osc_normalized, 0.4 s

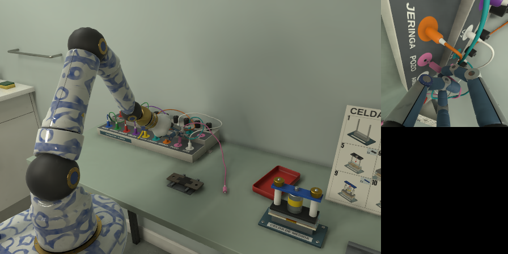R 651 76 82, 74 -27 -61, 57 -22 79, 8, tips 0 22 117, 7 -2 140, -7 -1 140. Base. Camera -259 -603 626, 75 52 -41, 55 -83 -5

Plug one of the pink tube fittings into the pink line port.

[-0.011, 0.016, -0.026, 0.000, 0.000, 0.000, 0.83, 0.000, 0.000, 0.000, 0.000, 0.000, 0.000, 0.000, 0.000, 0.000, 0.000, 0.000, 0.000]
